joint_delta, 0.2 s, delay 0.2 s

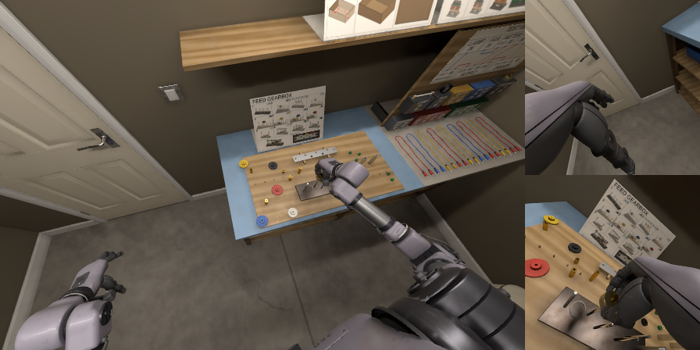R joints -17 40 115 18 -61 36, 414 -447 156, 0 0 -100, 97 -26 0, 26, tips 16 26 124, 22 66 126, 5 67 125, -12 60 122, -31 61 109. L joints -9 37 122 26 -72 20, 439 390 207, 0 0 -100, -100 0 0, 96, tips 15 12 123, 26 -105 124, 5 -106 125, -16 -106 122, -40 -102 103. Torso joints 797. Base. Head -29 62. Camera 216 -31 871, 41 -23 -88, -49 -87 0

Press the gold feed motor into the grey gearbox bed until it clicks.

R499501500501501501485t504532488i498478492m500487495r499501500l500501500 L501499500499498499500t500500500 B501514508 E500499
